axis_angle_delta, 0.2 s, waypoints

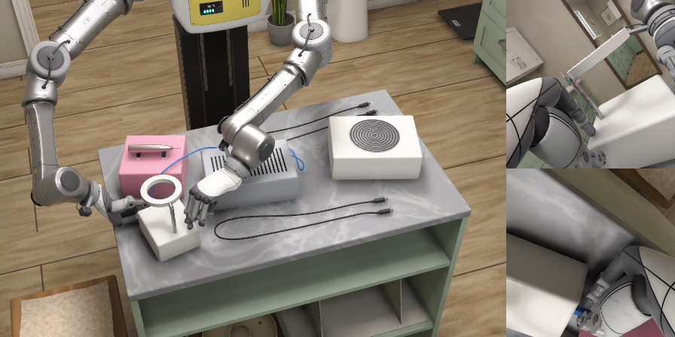R 664 -354 37, 2 100 -9, -10 -9 -99, 0, tips 16 38 134, 19 60 136, 7 49 68, -12 46 60. L 781 -262 72, 22 -39 -89, -43 78 -45, 11, tips 15 -31 134, 16 -69 135, 7 -47 80, -11 -43 71. Base. Camera 1920 -431 1338, -70 19 -69, 29 96 -3

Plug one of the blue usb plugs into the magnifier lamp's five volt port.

right position: 0.1 0.1 0.0; gripper: 0.1; thumb: 0.0 -0.1 0.0; index: 0.0 0.1 0.0; middle: 0.0 0.0 0.0; ring: 0.0 0.0 0.0
left position: 0.0 0.0 0.0; gripper: 1.1; thumb: -0.1 0.0 0.0; index: 0.0 0.0 0.0; middle: 0.0 0.0 0.0; ring: 0.0 0.0 0.0
base: 0.0 0.0 0.0
